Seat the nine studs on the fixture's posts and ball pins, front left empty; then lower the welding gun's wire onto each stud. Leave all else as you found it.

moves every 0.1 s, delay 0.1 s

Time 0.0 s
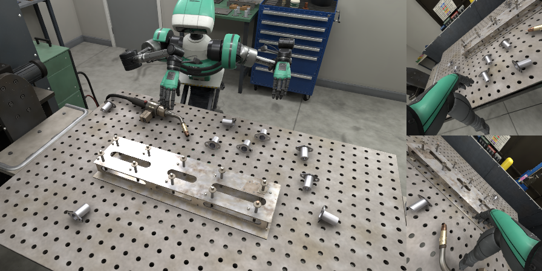C540 R469684531500600501477501403096t515488623i521606624m504606625r487607622l472604602e408666599 L590684554500600500524500597096t515512623i521394624m504394625r487393622l472396602e618693635

hold
Rm500498500
Ri498500500m500481499r500489501l500498501
Ri496500500m500456485r500458494l502476507
Ri495500500m502445462r502437467l506446496
Rm502459456r503449447l507439468
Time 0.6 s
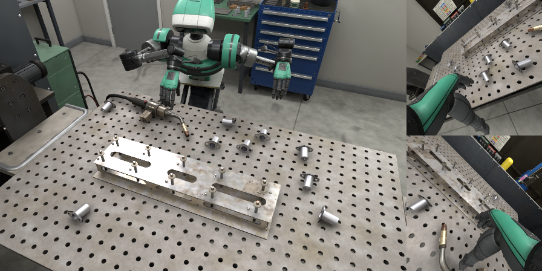C540 R469684531500600501477501403086t515488623i518605624m504572617r487577620l473589608e408666599 L590684554500600500524500597096t515512623i521394624m504394625r487393622l472396602e618693635

Ri498500500m502483469r502477457l505461455
Rm501496487l501489465
Rm500499494r500500496l500500486
Rm500500496r500500498l501500496
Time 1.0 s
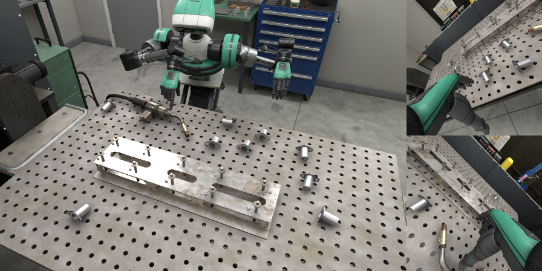C540 R469684531500600501477501403072t515488623i516605624m506544578r490539571l478538564e408666599 L590684554500600500524500597096t515512623i521394624m504394625r487393622l472396602e618693635

R500495501m500500497r500500498l501500498e499490503 L500496501e499502496
R500486502499500500500r500500498l501500498e498473508 L500488502e496502490
R500476502r500500498e498459512 L500479502499500500500e494496487
R500474502r500500498l500500499e501457512 L499475501e493490486
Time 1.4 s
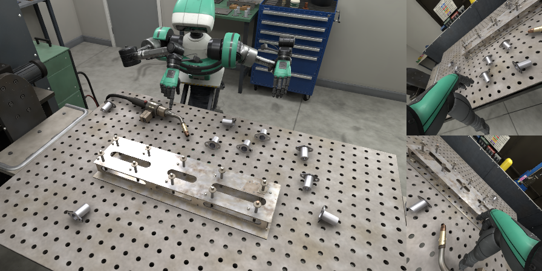C540 R469678531500600500477500403072t515488623i515605624m506544575r490539568l479538561e408656602 L590679554500600499524501597096t515512623i521394624m504394625r487393622l472396602e616692631

R500478501l500501499e502462511 L499478501e493489488
R499486498r500501499e502470509 L499485499501500500500e492492489
R499496497501500500500r500501499l500501499e501483505 L499495497e492500490
R499502498e500494502 Le495504492
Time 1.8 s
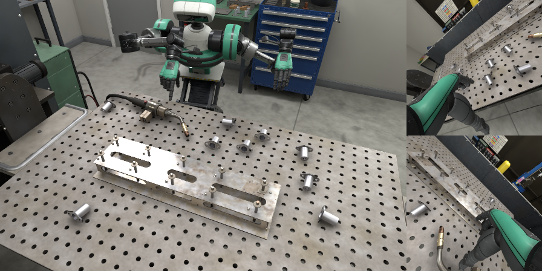C540 R469672531500600500477500403072t515488623i515605624m506544575r490540567l479539560e409645605 L590672554500600499524501597096t515512623i521394624m504394625r487393622l472396602e614689628

hold
hold
hold
hold
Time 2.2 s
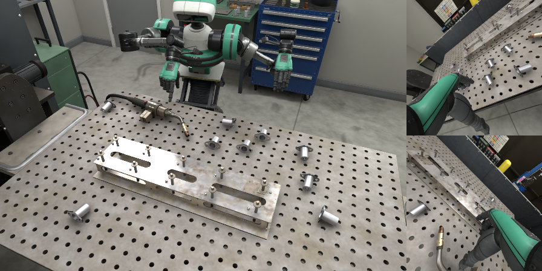C540 R469673530500600501477501403072t515488623i515605624m506544575r490540566l479539559e409644605 L590673553500600500523500597096t515512623i521394624m504394625r487393622l472396602e613690626

B501503506
B505508516
B509514529
B512519542
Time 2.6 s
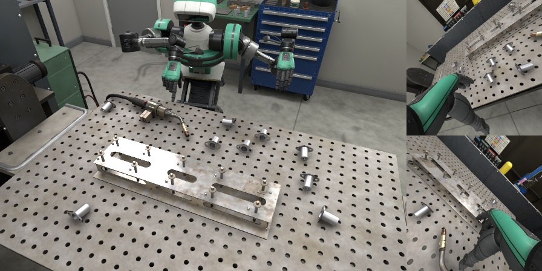C540 R474672529500600500480500402072t515488623i515605624m506544575r490540566l479539559e411644603 L595672555501600499521501598096t515512623i521394624m504394625r487393622l472396602e615690627

B514525554
B517530563
B519533571
B521536577
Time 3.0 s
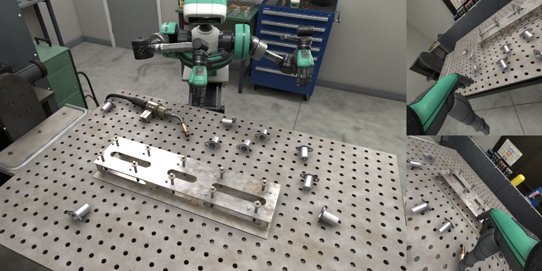C540 R506673518500600501495501400072t515488623i515605624m506544575r490540566l479539559e430644583 L621672563501600499505501600096t515512623i521394624m504394625r487393622l472396602e628690637

B521538580
B521539581
B521538580
B521537577
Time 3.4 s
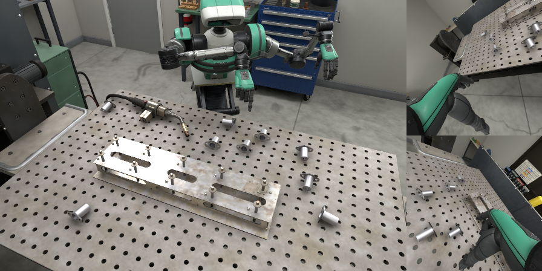C540 R555673512499600501518501402072t515488623i515605624m506544575r490540566l479539559e464644559 L656673582500600500482500598096t515512623i521394624m504394625r487393622l472396602e646690655

B519534571
B517530564
B515525554
B512519543
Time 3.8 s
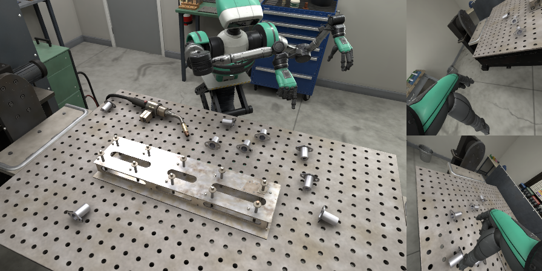C540 R596673516499600501537501407072t515488623i515605624m506544575r490540566l479539559e500644544 L682673605500600500463501593096t515512623i521394624m504394625r487393622l472396602e658690675

B508514530
B505508517
B503502507
B505499509
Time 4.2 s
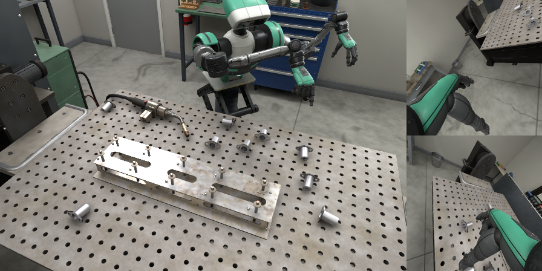C540 R612673520499600500544501410072t515488623i515605624m506544575r490540566l479539559e517644540 L691673615500600499456501590096t515512623i521394624m504394625r487393622l472396602e662690685

B511498518
B517497528
B522496537
B527497547
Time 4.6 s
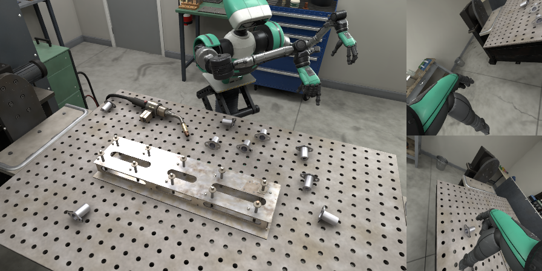C540 R620672520500600500549500413072t515488623i515605624m506544575r490540566l479539559e523644535 L693672619501600500451501587096t515512623i521394624m504394625r487393622l472396602e661690687

B532496555
B536495561
B539495566
B541496570
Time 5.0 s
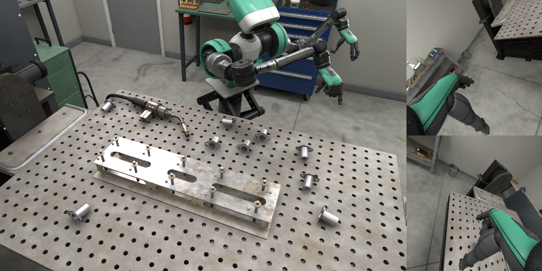C540 R644672521499600500563500422072t515488623i515605624m506544575r490540566l479539559e545644521 L700672631501600500438501578096t515512623i521394624m504394625r487393622l472396602e658690692

B543496572
B543495573
B542495572
B540496570
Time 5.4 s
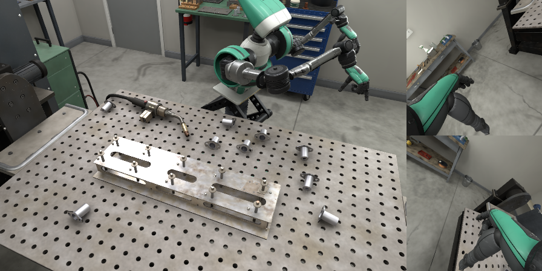C540 R679673528499600500579501439072t515488623i515605624m506544575r490540566l479539559e585644505 L708672649501600500421501562096t515512623i521394624m504394625r487393622l472396602e651690699

B539496566
B536496560
B531496553
B526496546
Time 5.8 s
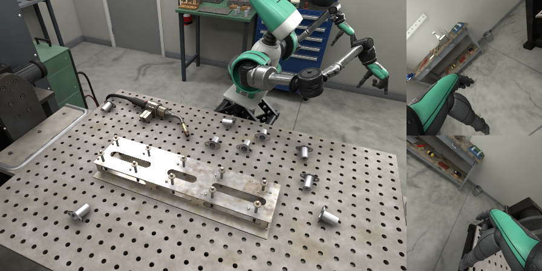C540 R700673538499600500588501452072t515488623i515605624m506544575r490540566l479539559e608644501 L711672662501600500413501549096t515512623i521394624m504394625r487393622l472396602e647690703

B521497537
B516498527
B510499517
hold
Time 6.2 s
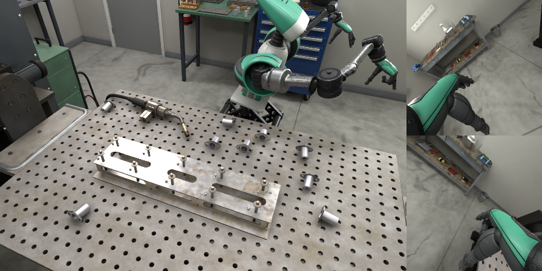C540 R713673546499600500592501460072t515488623i515605624m506544575r490540566l479539559e627644500 L711672670501600500408501540096t515512623i521394624m504394625r487393622l472396602e643690705

hold
hold
hold
hold
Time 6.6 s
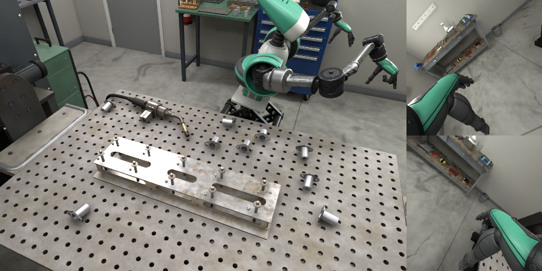C540 R713672547499600500592500461072t515488623i515605624m506544575r490540566l479539559e629644500 L710672671501600500408501539096t515512623i521394624m504394625r487393622l472396602e643690705

hold
hold
R498500497502501500500
R497500491505503501500
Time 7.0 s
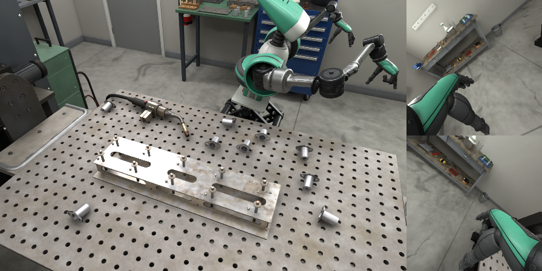C540 R713673547499600500592501461072t515488623i515605624m506544575r490540566l479539559e629644500 L711672671501600500408501539096t515512623i521394624m504394625r487393622l472396602e643690705

R496502485508505501500
R495503479511507502500e489513483
R492504472514508502500e485519478
R489504465517510502500e480522474
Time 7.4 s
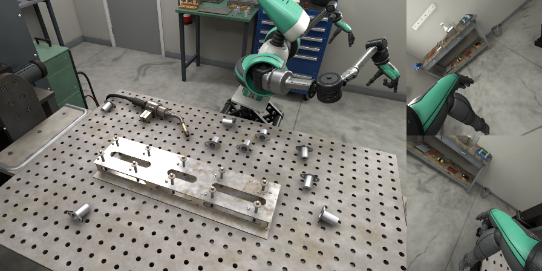C540 R711674541498599513589508454072t515488623i515605624m506544575r490540566l479539559e626646496 L711672671501600500408501539096t515512623i521394624m504394625r487393622l472396602e643690705

R486505459519513502500e475523472
R483505453520515503500e471524472
R479505446521517503500e465524472
R473506441521519503500e458524472
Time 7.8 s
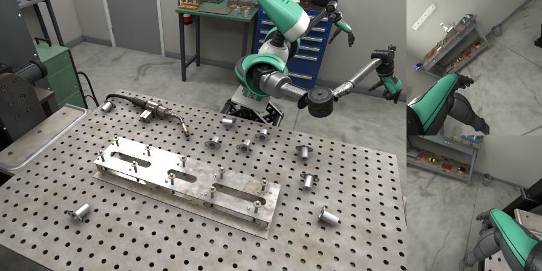C540 R704676522501590543576527441072t515488623i515606624m506544575r490540566l479539559e613658482 L711672671501600500408501539096t515512623i521394624m504394625r487393622l472396602e643690705

R466506437521521503500e452523474
R460508434520524504500e447521477
R453511434520527506500e442517481
R444515438522530510500e438511485
